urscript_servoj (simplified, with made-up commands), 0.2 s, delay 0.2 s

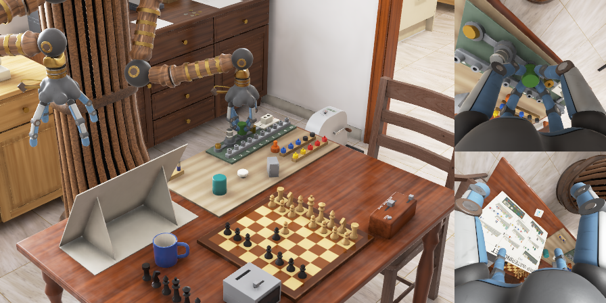R joints 96 78 -90 128 81 -98 -58, 450 -498 1089, 0 0 -100, 0 100 0, 195, tips 0 -110 179, 109 0 179, 0 109 179, -109 0 179. L joints -80 31 107 119 -32 -106 -45, 488 269 828, -1 2 -100, -99 11 1, 30, tips 0 26 178, 25 0 178, -1 -24 178, -25 0 178. Torso joints 442. Base. Camera 2087 -1455 2042, -61 62 -49, 72 70 -1
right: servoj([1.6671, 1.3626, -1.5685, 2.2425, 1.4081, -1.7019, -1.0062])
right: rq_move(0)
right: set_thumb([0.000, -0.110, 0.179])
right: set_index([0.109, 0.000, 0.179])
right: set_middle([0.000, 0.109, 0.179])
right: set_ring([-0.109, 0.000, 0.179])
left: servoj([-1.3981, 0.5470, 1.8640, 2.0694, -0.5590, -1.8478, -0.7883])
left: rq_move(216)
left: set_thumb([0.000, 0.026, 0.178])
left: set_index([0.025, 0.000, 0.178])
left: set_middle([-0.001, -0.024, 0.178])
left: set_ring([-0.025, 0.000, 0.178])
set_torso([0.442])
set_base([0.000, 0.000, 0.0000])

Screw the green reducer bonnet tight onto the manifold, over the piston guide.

right: servoj([1.6673, 1.3624, -1.5689, 2.2406, 1.4075, -1.7012, -1.0081])
left: servoj([-1.5612, 0.3358, 1.8678, 2.0765, -0.3480, -1.9438, -1.4256])
left: rq_move(236)
left: set_thumb([0.000, 0.003, 0.165])
left: set_index([-0.008, -0.003, 0.158])
left: set_middle([0.003, 0.009, 0.156])
left: set_ring([0.009, 0.002, 0.156])
